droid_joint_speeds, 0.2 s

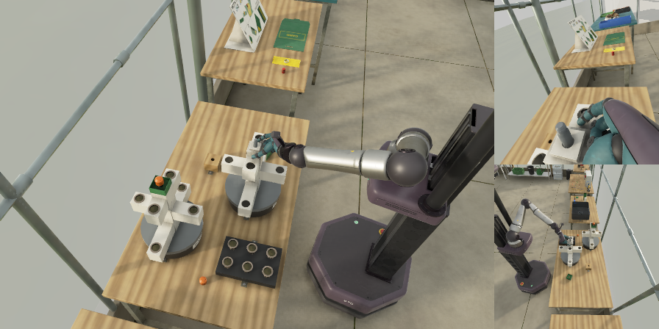R joints -81 59 -65 108 -14 17 152, 589 155 342, 74 16 -65, 20 -98 -2, 52, tips 16 1 124, 15 92 125, 6 44 68, -10 43 59, -21 39 54. Torso joints 708. Base. Camera 270 1004 1359, 24 -58 -78, -91 -41 2

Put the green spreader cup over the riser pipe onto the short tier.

[-0.02, -0.02, -0.02, 0.03, -0.01, 0.00, 0.00, 0.47, -0.005, 0.005, 0.000, -0.004, -0.006, 0.000, 0.000, 0.000, 0.022, 0.000, -0.012, 0.016, -0.004, -0.006, -0.003, 0.000, 0.000, 0.000, 0.00]
